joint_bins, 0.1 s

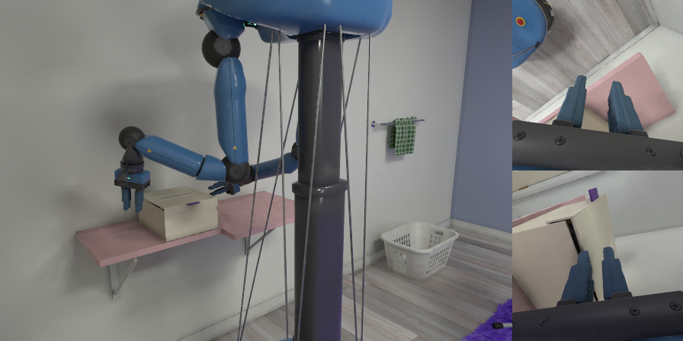R joints -7 5 67 81 -79 -12, 452 44 151, 1 98 -20, 8 20 98, 17. L joints 62 -10 126 11 -110 -107, 264 456 211, 19 0 -98, 75 64 15, 30. Torso joints 824. Base. Camera -844 839 556, 76 -61 -21, -63 -78 -1

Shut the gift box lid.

129 127 131 126 127 130 54 128 128 128 128 128 128 81 128 128 128 128
